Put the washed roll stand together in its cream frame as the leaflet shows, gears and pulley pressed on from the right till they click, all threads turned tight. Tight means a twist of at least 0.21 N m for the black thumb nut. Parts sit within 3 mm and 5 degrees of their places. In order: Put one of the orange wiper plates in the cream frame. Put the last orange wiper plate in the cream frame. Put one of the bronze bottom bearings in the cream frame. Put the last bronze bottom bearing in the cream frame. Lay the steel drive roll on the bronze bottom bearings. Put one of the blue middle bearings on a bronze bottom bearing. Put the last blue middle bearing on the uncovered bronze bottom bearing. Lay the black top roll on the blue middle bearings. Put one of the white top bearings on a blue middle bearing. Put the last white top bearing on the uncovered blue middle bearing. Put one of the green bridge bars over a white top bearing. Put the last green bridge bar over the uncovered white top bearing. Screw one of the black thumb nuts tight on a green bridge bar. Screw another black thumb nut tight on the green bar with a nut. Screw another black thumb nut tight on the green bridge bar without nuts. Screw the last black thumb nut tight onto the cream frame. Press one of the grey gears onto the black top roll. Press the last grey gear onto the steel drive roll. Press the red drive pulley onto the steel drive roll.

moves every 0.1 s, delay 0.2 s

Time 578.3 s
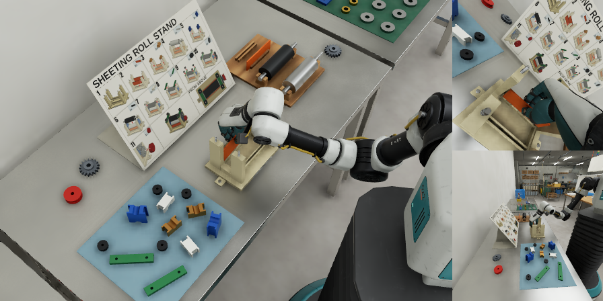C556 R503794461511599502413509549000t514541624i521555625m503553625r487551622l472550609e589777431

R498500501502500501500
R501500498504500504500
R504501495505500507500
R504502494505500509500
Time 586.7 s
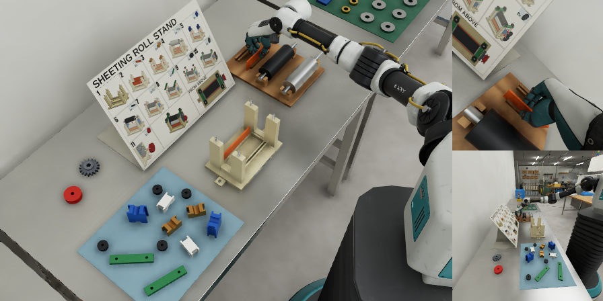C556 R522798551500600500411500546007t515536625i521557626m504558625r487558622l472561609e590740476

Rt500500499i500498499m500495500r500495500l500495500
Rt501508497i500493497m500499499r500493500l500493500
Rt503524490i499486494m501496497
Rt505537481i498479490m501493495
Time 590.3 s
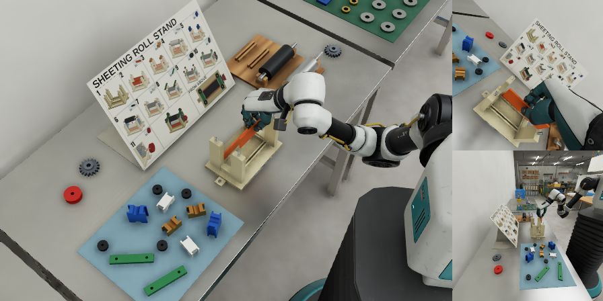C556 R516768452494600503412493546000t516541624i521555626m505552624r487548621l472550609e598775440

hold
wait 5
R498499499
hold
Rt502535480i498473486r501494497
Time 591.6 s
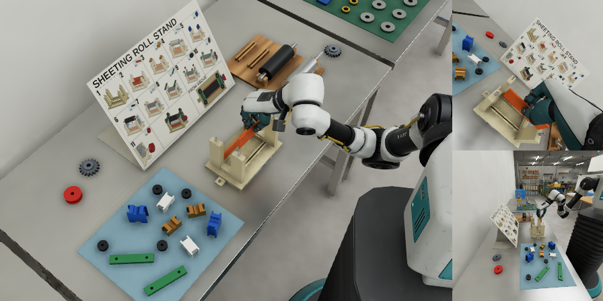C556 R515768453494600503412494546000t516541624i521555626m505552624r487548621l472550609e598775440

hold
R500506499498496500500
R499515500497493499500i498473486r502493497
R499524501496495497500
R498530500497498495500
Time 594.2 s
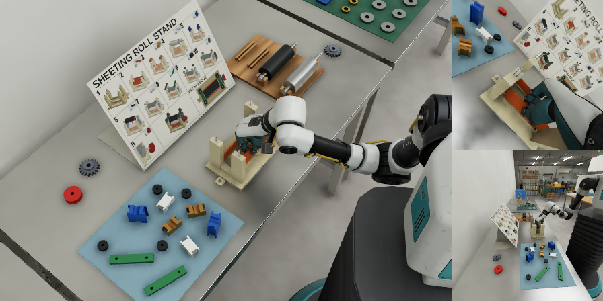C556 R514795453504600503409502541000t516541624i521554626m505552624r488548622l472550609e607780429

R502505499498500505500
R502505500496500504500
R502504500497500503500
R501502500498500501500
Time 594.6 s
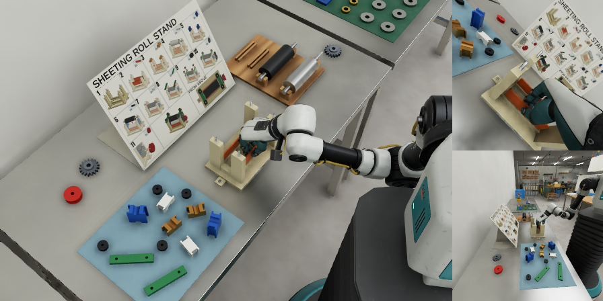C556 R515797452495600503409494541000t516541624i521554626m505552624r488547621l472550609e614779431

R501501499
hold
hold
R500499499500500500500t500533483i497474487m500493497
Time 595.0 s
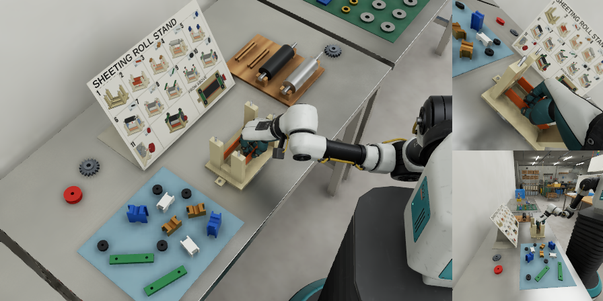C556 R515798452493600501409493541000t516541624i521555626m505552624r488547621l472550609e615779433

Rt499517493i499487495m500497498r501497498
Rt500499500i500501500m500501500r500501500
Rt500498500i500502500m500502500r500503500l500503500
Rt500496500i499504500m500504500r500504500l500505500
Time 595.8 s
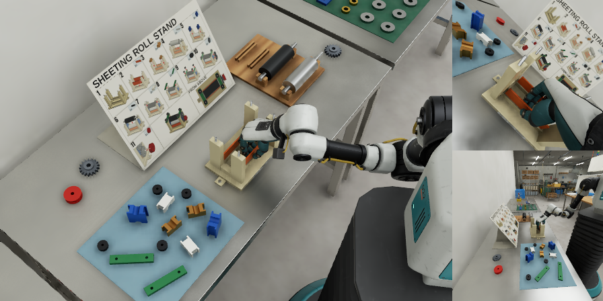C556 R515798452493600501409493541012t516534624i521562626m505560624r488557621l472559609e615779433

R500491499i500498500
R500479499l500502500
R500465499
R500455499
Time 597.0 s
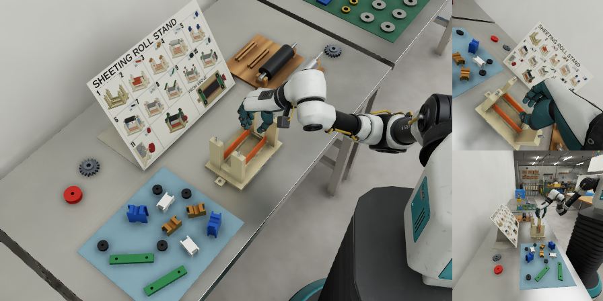C556 R515766453493600501409493541018t515530624i521563625m504563625r488564621l473566609e603770450

hold
B499501501
B495507507
R500498497 B487516516
B479526526
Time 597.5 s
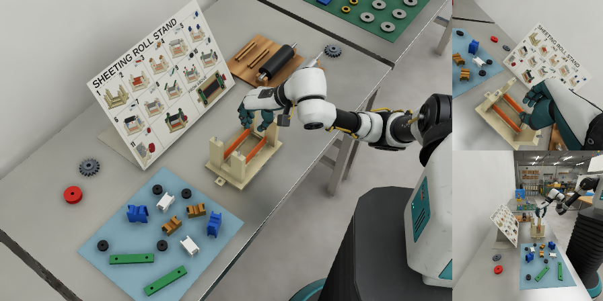C556 R515766452493600501409493541018t515530624i521563625m504563625r488564621l473566609e603770449

B473533533
B469537536
B470536535
B475530530
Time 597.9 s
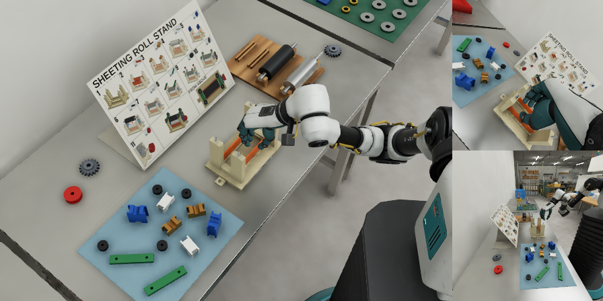C556 R516766431493600500406493533018t515530624i521563625m504563625r488564621l473566609e603771432

B482522523
B490512513
hold
hold
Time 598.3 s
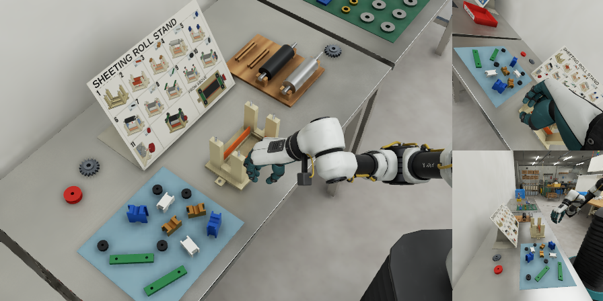C556 R520766410493600500404493526018t515530624i521563625m504563625r488564621l473566609e606770423

hold
hold
hold
R494500498501505500500t500492500i500507500m500508500r500507500l500508500
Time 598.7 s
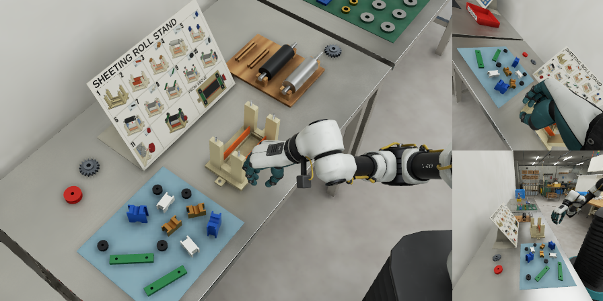C556 R519766411493600499403493525018t515530624i521563625m504563625r488564621l473566609e605770422

R486505500501510499500t500490500i500509500m500510500r500509500l500510500
R478509499501514498500t500492500i500508500r500508500l500508500
R474510499501517497500
R473510499501519497500
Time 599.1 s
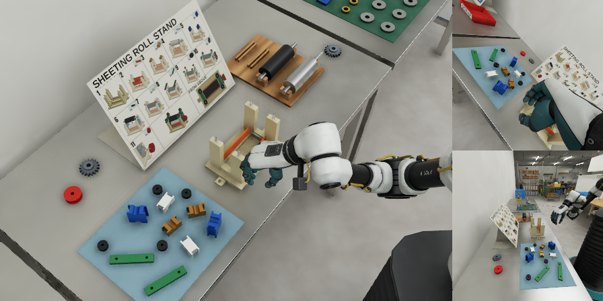C556 R515768410493600500406494534033t515523624i521570625m504571625r488571621l473574609e597776406

R473510499502520497500
R473510500502520497500
R473510500502520497500
R473510500502520497500
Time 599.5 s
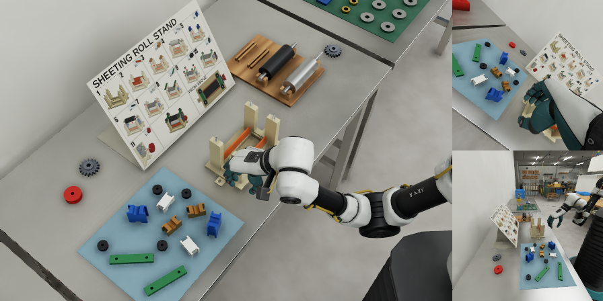C556 R504772410498600502418497557037t515521624i521573625m504573625r488574621l473575609e584776387

R473510500502520497500
R472510500501520497500
R473510500501520498500
R473510500502519498500
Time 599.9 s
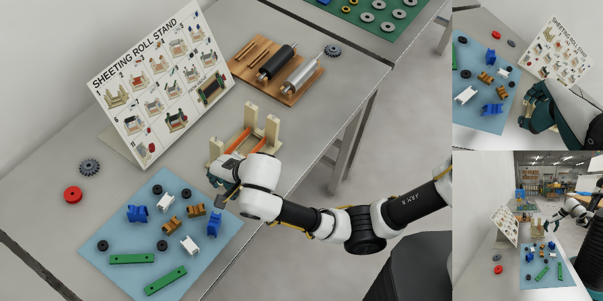C556 R493777410504600504436499577037t515521624i521573625m504573625r488574621l473575609e572770379

R474510500502519498500
R474510500501519498500
R476511500501517498500
R482515500501513498500
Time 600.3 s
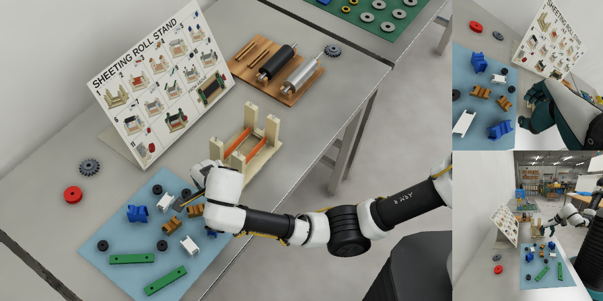C556 R482782411509600504460500592037t515521624i521573625m504573625r488574621l473575609e561761376

R490517500501508499500
R497512499
R500503499500501501500
hold
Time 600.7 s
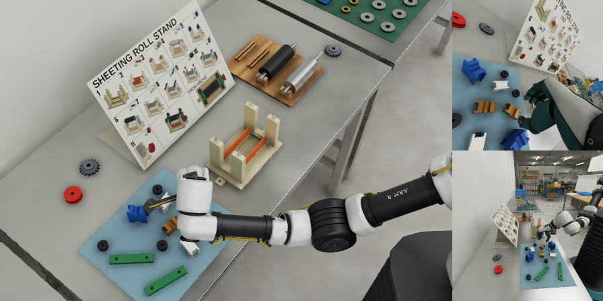C556 R475789411512599503475500597037t515521624i521573625m504573625r488574621l473575609e555755375

hold
hold
hold
hold
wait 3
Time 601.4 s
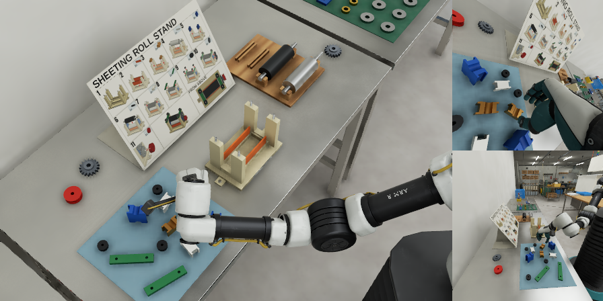C556 R475789411511599503476500597037t515521624i521573625m504573625r488574621l473575609e555755375

R501497500
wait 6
R502510499
R502521499500501499500
R502528500
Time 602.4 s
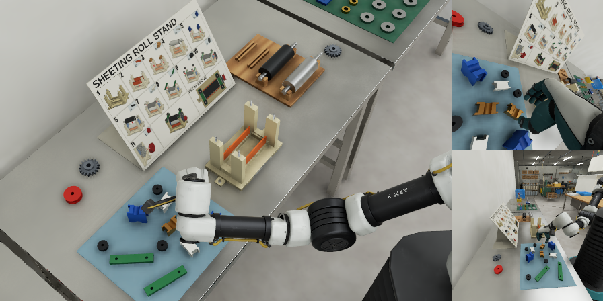C556 R475789411511599503476500597037t515521624i521573625m504573625r488574621l473575609e555755375

R501527500
R501523499
R501517499
R501508499
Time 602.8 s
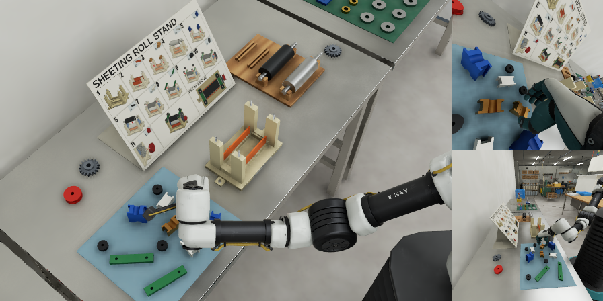C556 R476800411513599503477500597037t515521624i521573625m504573625r488574621l473575609e556756376

hold
hold
Rt500505500i500495500m500496500r500495500l500495500
hold
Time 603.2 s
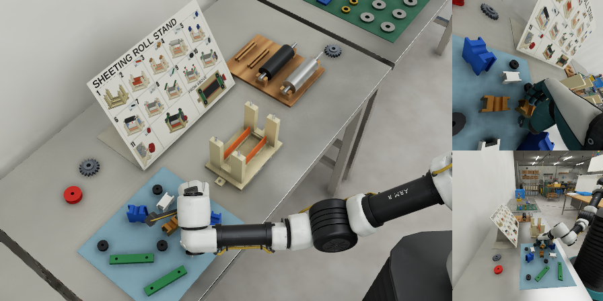C556 R476804411512599503477500597037t515521624i521573625m504573625r488574621l473575609e556757376

Rt500505500i500495500m500496500r500495500l500495500
Rt500504500i500495500m500496500r500495500l500495500
Rt500504500i500495500m500496500r500495500l500495500
Rt500504500i500494500m500496500r500495500l500495500
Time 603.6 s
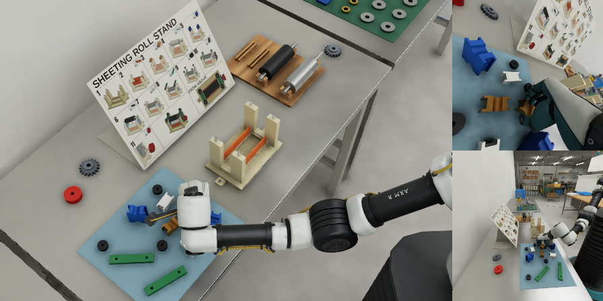C556 R476804411512599503477500597026t515527624i521567626m504568625r488567621l473569609e556757376

Rt500499500i500500499m500496500r499500500l500495500
Rm500495500r500501500l500495500
Rt501506499i500495499m500500499r500499500l500496500
Rt501516496i499489498m500497498r501498499
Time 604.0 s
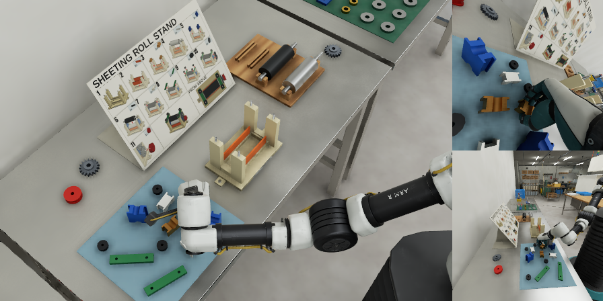C556 R476804411512599503477500597023t515527624i521565625m504564626r487565622l473563609e556757376

Rt502525492i499485496m500495497r500497499
Rt502526491i499484495m500493498r500497499
hold
hold
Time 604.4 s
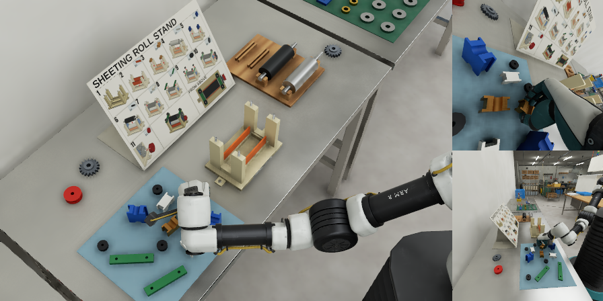C556 R476804411512599503477500597019t515529624i521564626m504564625r487564621l473560609e556757376

hold
R502489500500497500500
R503480502500493500500
R505477504500487499500
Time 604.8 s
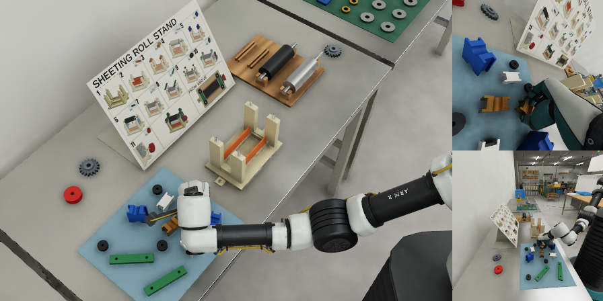C556 R476803411512599503475500597019t515529624i521564626m504564625r487564621l473560609e557757376

R506479506500483498500
R507483507500480498500
R507483507500479498500
R507484507500479498500
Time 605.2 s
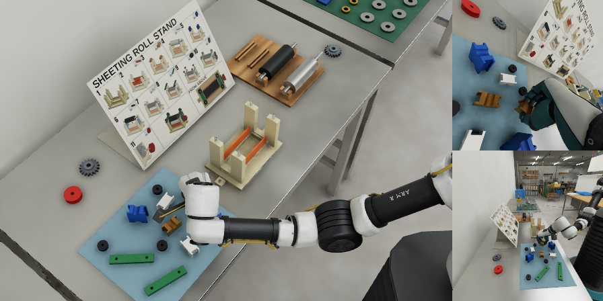C556 R478796414513599506455501589019t515530624i521564626m504564625r487564621l473560609e561762378

R507484507500480498500
R508485507499480498500
R508484506499479498500
R507484507500479498500
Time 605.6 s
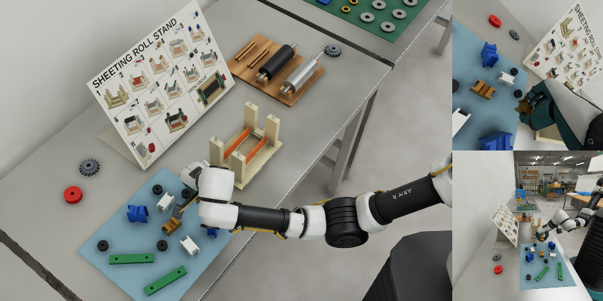C556 R480790417514599509431503572019t515530624i521564626m504564625r487564621l473560609e566766383

R507484507500480498500
R507485506499480498500
R508484507499479498500
R508484507500479498500
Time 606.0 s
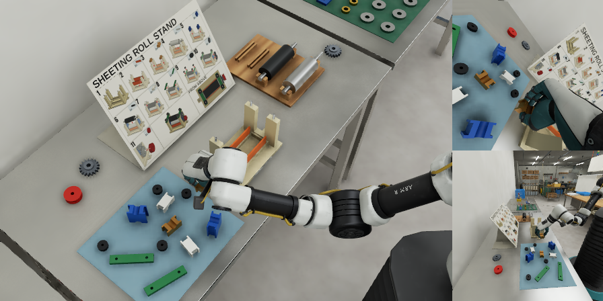C556 R483785420514598513413506550019t515530624i521564626m504564625r487564621l473560609e569767390

R508484507500480498500t502524491i500483494m501494498
R507484506499480498500
R507484506499479498500
R508484507499479498500
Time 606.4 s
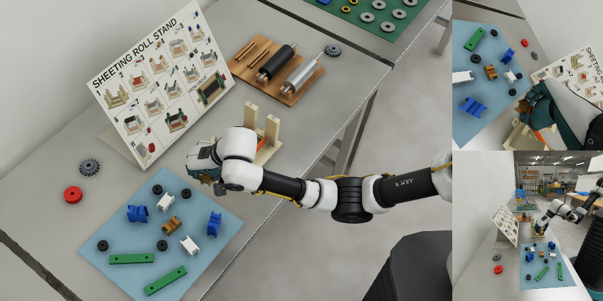C556 R485779424513598516403509522019t515530624i522564626m504564625r487564621l473560609e572767400

R508484507499480498500
R508484507499480498500
R508484506500479498500
R508484507500479498500
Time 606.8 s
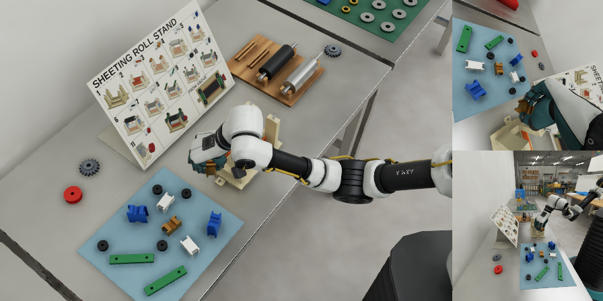C556 R488774427510598519401512494019t515530624i522564626m504564625r487564621l473560609e574763411

R507485507499480498500
R508485507499480498500
R508486507499480498500
R508489508499481498500
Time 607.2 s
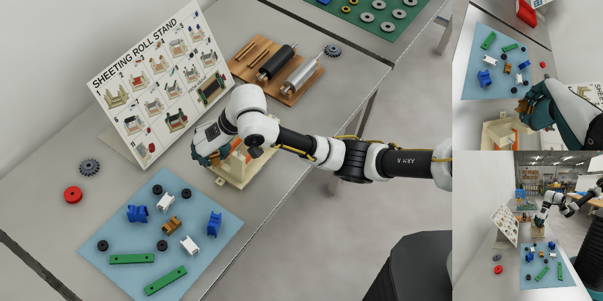C556 R491769430508597521407515465019t515530624i522564626m504564625r487564621l473560609e576758422

R508493508499484499500
R507495507500487499500
R507496505500489499500
R507497506499487499500
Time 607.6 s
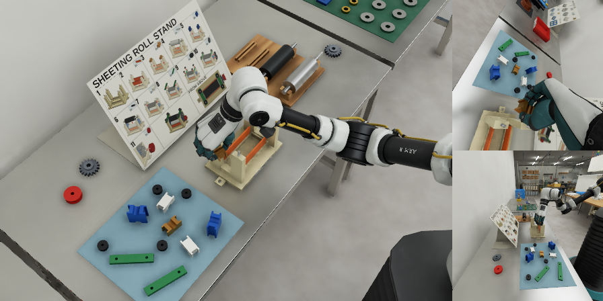C556 R493766434505597522418516444019t515530624i522564626m504564625r487564621l473560609e578752430

R509498509499485499500
R509498509500486499500
R508498507500488499500
R507499506500489499500
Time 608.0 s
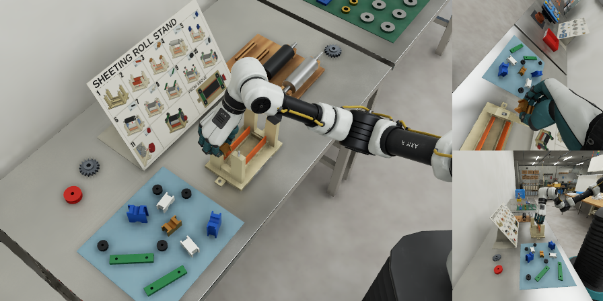C556 R496766437502598522431517430019t515530624i522564626m504564625r487564621l473560609e580749435

R506501505500489499500
R505508504500491499500
R504513502500494499500
R503510501
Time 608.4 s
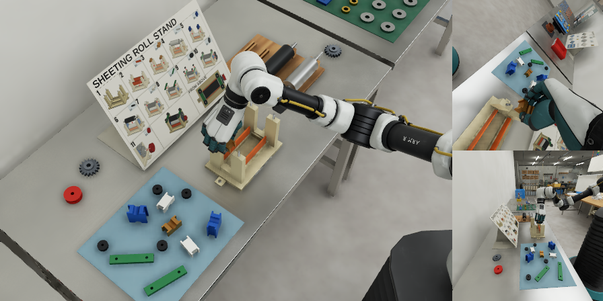C556 R498768440500598522442518420019t515530624i522564626m504564625r487564621l473560609e581747437

hold
Ri498482493m500495498
hold
hold
